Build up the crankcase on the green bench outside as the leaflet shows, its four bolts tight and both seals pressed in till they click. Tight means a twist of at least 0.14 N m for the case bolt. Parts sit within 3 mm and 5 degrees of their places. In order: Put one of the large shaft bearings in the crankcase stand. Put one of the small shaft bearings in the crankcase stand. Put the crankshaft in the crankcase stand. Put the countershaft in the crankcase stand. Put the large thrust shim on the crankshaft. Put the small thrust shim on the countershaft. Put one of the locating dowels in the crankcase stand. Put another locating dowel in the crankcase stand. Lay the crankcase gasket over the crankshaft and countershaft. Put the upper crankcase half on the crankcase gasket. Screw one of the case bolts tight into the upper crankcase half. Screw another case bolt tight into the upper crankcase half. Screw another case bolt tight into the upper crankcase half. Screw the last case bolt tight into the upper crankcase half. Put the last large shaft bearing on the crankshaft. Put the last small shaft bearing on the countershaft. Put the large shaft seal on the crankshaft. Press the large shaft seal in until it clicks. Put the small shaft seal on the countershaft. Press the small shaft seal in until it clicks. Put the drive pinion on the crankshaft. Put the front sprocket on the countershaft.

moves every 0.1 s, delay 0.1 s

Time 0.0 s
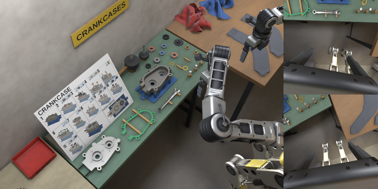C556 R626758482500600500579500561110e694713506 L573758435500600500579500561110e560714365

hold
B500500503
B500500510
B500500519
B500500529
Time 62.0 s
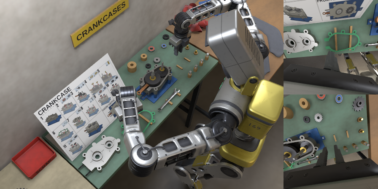C556 R549787513499600500572500570022e612731542 L487789412500600500586500551000e501725342

R534525531500497499500
R534524531500497499500
R534524531500497500500
R533523531501497500500
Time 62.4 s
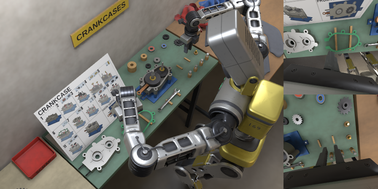C556 R564798527500600499568501573022e632737543 L487789412500600500586500551000e501725342

R530521528501497500500
R525518523500498500500
R517512516500499500500
R510507510
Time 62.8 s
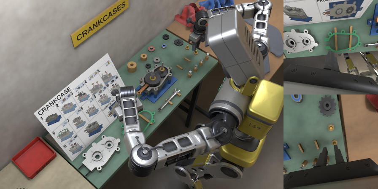C556 R576807538500600500566500575022e646741540 L487789412500600500586500551000e501725342

R505503504
hold
hold
R499500500500499500500
hold
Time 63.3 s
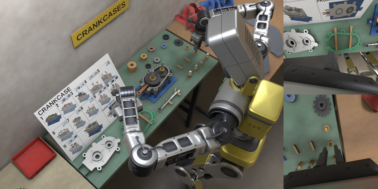C556 R578808540500600500566500575022e649741539 L487789412500600500586500551000e501725342

hold
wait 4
R499500500
hold
hold
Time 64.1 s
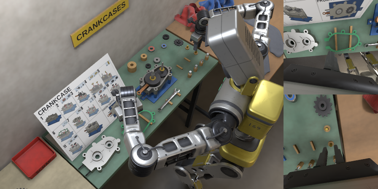C556 R577808540500600500565500576022e649741539 L487789412500600500586500551000e501725342

hold
R500504500
R500509500
R500514500
R500517500
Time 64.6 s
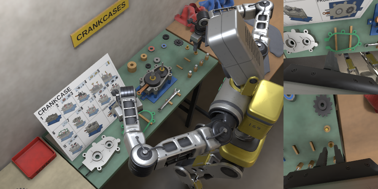C556 R577810540500600500565500576022e648741539 L487789412500600500586500551000e501725342

R500514500
R500509500
R500505500
hold
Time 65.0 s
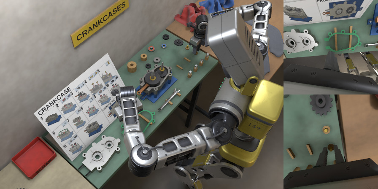C556 R577816540500600500565500576022e647742539 L487789412500600500586500551000e501725342

hold
R500499500500500500478
hold
R500500500
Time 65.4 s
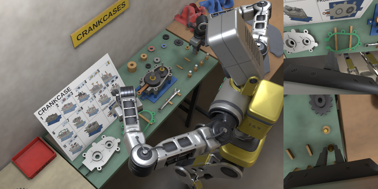C556 R577816540500600500565500576021e647742539 L487789412500600500586500551000e501725342

hold
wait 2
R500495500
R499488499
R496480495
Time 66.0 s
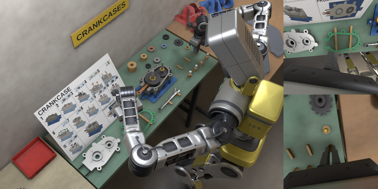C556 R577815540500600500565500576008e647742539 L487789412500600500586500551000e501725342

R491474490
R480476480e481493506
R470482471e468491509 Le500497501
R466486466
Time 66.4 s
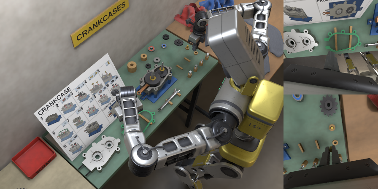C556 R573806535500600500565500576008e644740540 L487789412500600500586500551000e501725342

R466486464
R466486464
R465486465e453490501
R465485465e453489498
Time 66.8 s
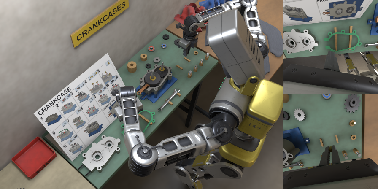C556 R558799519500600500565500576008e626737543 L487789412500600500586500551000e501724342

R466484465e453489494
R468483467
R472484471
R478494477
